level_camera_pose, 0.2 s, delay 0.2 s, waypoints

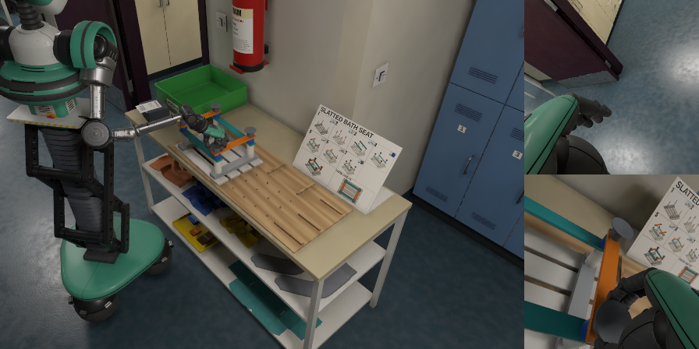R -174 1049 1405, -1 100 1, 90 0 44, 28, tips 15 25 123, 24 69 125, 6 67 124, -10 43 56, -22 41 51. L -1097 889 1807, 0 100 0, -14 0 -99, 96, tips 15 12 123, 21 -106 124, 4 -106 125, -13 -107 122, -28 -104 102. Base. Camera 1220, 1 65 76, 100 -2 0
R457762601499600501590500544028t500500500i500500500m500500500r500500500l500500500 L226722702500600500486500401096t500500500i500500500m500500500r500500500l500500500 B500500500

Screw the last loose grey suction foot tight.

R457762601500600500600500496013t502518496i499492499m500495498l501498501 L226722702500600500485500401096
